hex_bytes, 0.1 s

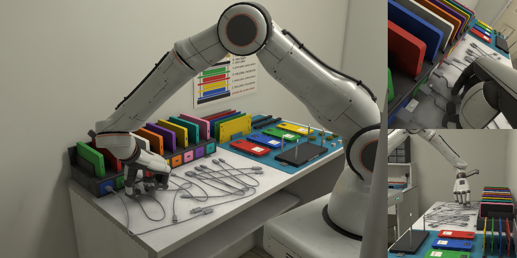R -166 566 993, -14 99 11, 68 1 74, 6, tips 24 46 155, 25 87 157, 9 62 105, -14 57 94, -30 55 85. Base. Camera 572, -1 34 94, 100 2 0

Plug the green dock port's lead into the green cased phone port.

7F18068227F77E77EEF3E800800800800800800800800800800800800800800800800800800
